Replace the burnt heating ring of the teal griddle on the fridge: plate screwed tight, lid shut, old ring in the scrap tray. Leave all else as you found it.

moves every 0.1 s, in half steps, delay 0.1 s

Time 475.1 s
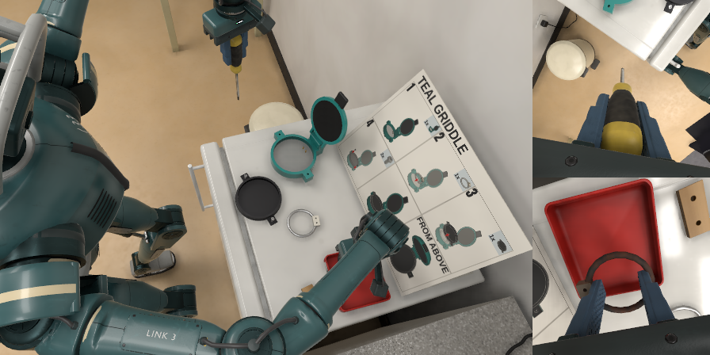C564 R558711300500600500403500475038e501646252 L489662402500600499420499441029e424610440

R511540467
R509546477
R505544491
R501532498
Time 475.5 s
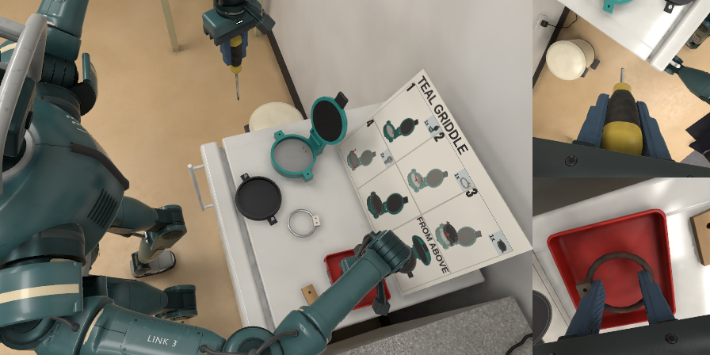C564 R560721294500600500403500475038e501651250 L489662402500600499420499441029e424610440

R500518500
R500506500
hold
hold
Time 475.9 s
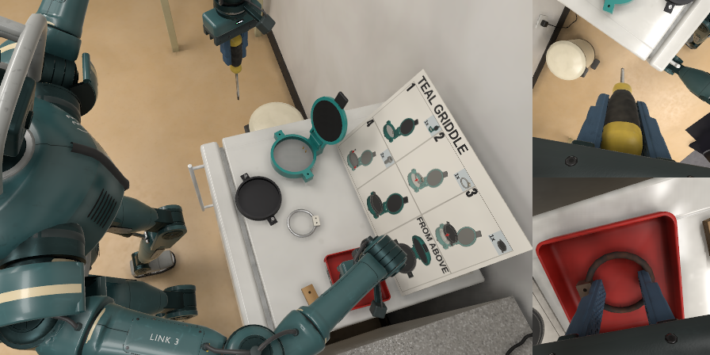C564 R560723294501600500403500475038e501652251 L489662402500600499420499441029e424610440

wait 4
R500500500500500500490
R500500500500500500490
R500500500500500500487
hold
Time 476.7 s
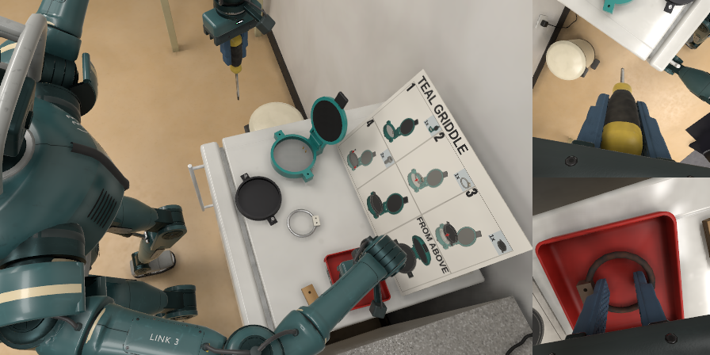C564 R560723294501600500403500475027e501652251 L489662402500600499420499441029e424610440

hold
hold
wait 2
R500494500
R500478500
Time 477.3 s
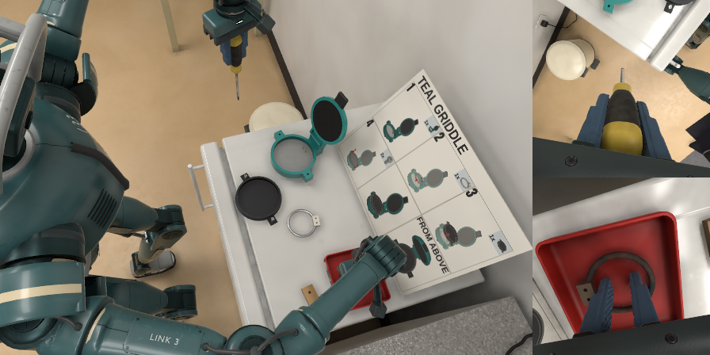C564 R560723294501600500403500475020e501652251 L489662402500600499420499441029e424610440

R495464504
R490454513
R477458526500502500500
R464468543500506500500
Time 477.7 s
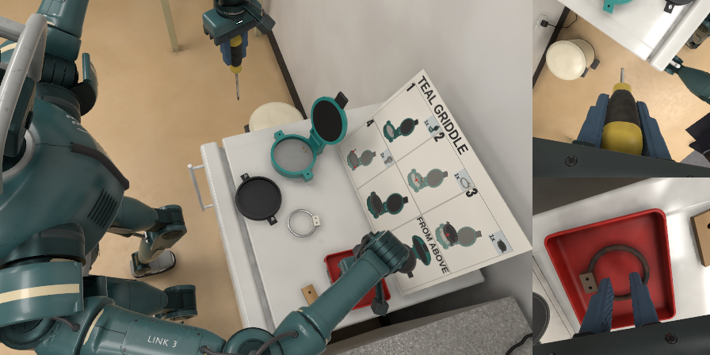C564 R559716296501600500403501476020e500647249 L489662402500600499420499441029e424610440

R449484560500508500500e502480508
R439494573500508500500
R432502580500508500500
R431502582500508500500
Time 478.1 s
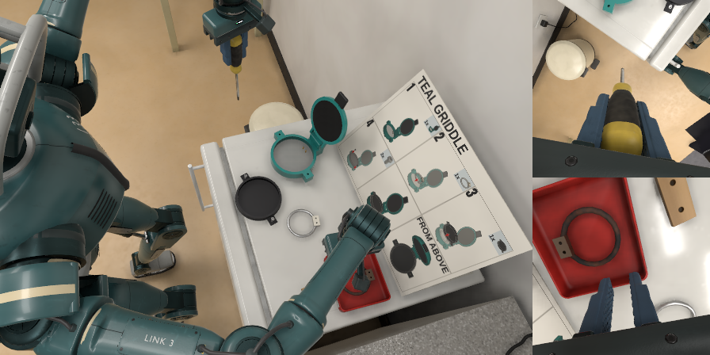C564 R548713309501600500402501481020e501644252 L489662402500600499420499441029e424610440

R434504577502508501500
R440506571502508501500
R449508560500508500500
R461508544
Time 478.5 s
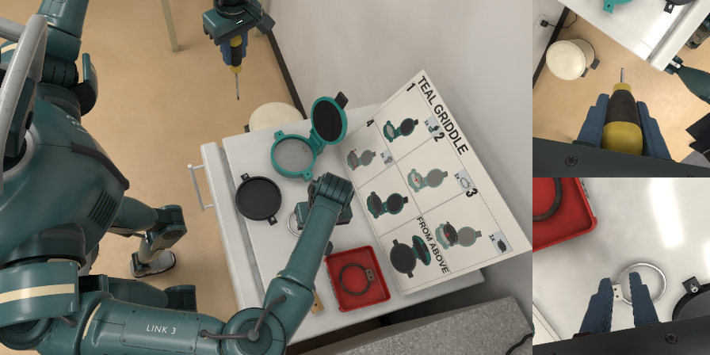C564 R534714324501600500401501487020e502644258 L489662402500600499420499441029e424610440

R477506526500502500500
R491504511
hold
hold
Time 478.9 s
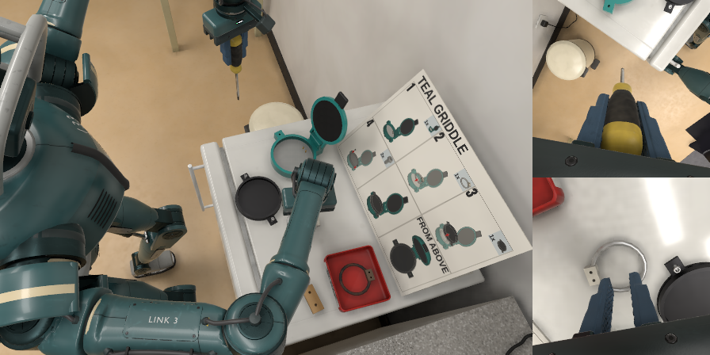C564 R530715329501600500401501489020e502644261 L489662402500600499420499441029e424610440

hold
R500514496501498503500
R501530494
R501542494501498503500
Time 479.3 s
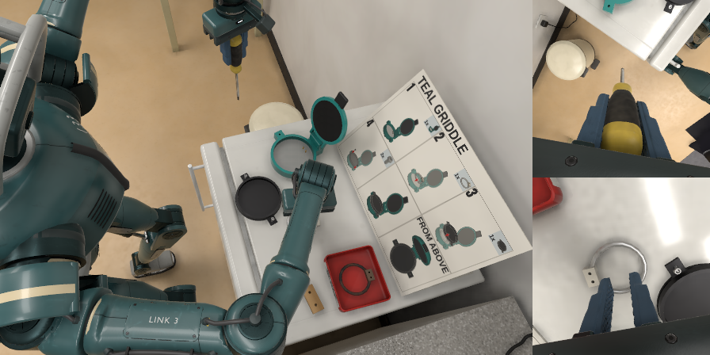C564 R530717329500600500401500488020e502646260 L489662402500600499420499441029e424610440

R500542496
R501532498500498500500
R500520500
hold
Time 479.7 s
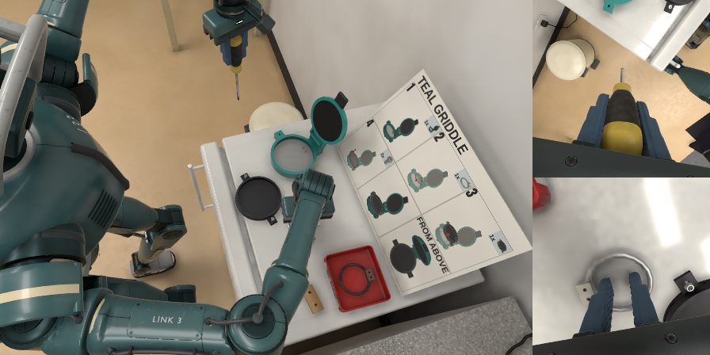C564 R530724328499600500401499487020e502650261 L489662402500600499420499441029e424610440

R500502500
hold
hold
R500502500500500500526
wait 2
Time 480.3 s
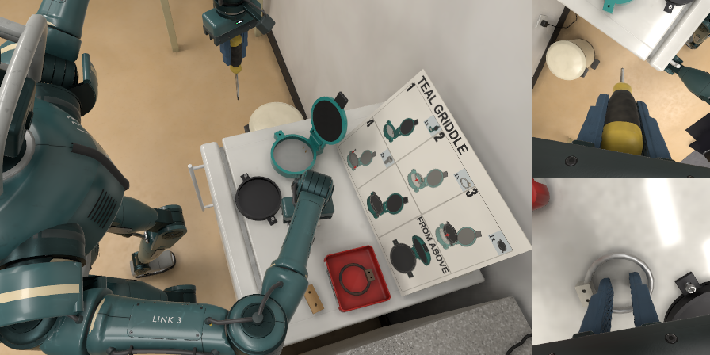C564 R530724328500600500401500486029e502650261 L489662402500600499420499441029e424610440

L500500500
hold
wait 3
R503496499
R503486499
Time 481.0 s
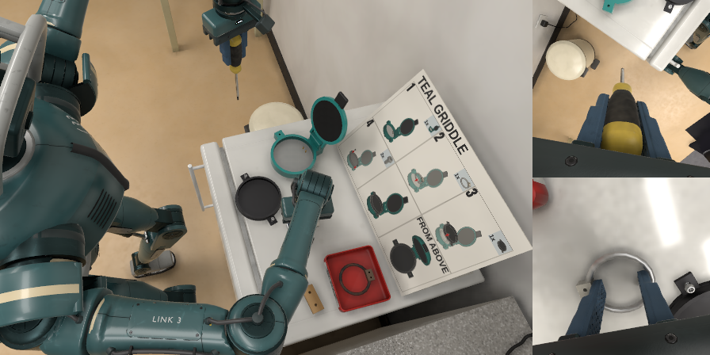C564 R530724328500600500401500486037e502649261 L489662402500600499420499441029e424610440

R500472500
R500462500
R500454500e499472497
R499452502e498468496
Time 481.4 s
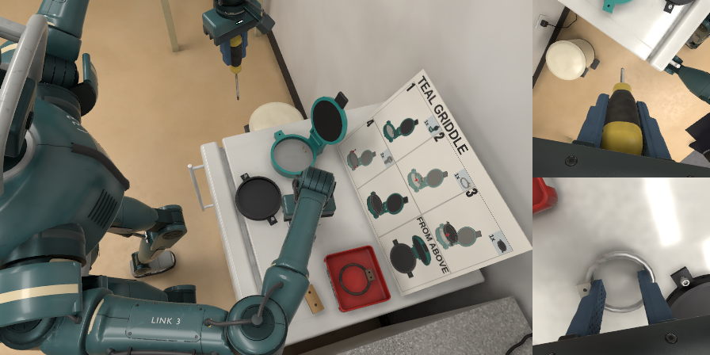C564 R530717328500600500401500487037e502646260 L489661402500600499420499441029e424610440

R499456502
R498466499
R500478500
hold
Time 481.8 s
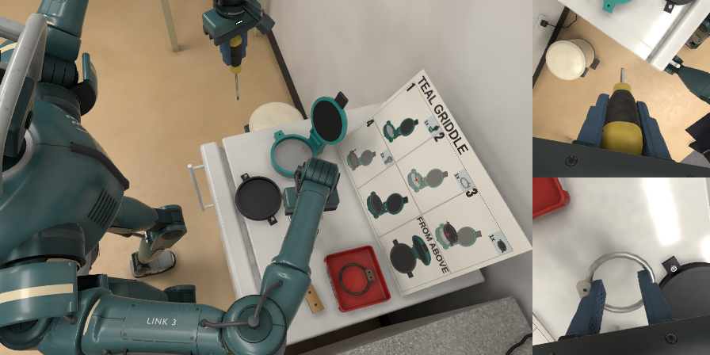C564 R530710328500600500401500487037e502641259 L489662402500600499420499441029e424610440

hold
R500500500
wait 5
R499494521500494500500
R496488545500488500500
